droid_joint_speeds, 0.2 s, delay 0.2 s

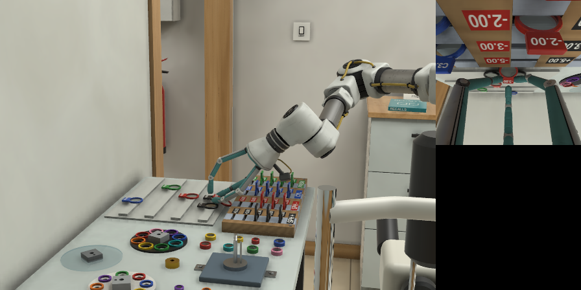R joints 92 45 -111 127 25 -72 36, 661 -105 39, 73 4 -68, 30 88 37, 20, tips 0 -19 199, 16 10 199, -10 6 198. Torso joints 290. Base. Camera 243 1353 542, 26 -93 -24, -96 -27 0

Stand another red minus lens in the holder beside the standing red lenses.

[0.25, -0.03, 0.14, 0.03, 0.79, -0.05, -0.26, 0.97, 0.000, 0.000, 0.000, 0.000, 0.000, 0.000, 0.000, 0.000, 0.000, 0.000, 0.000, 0.000, 0.00]
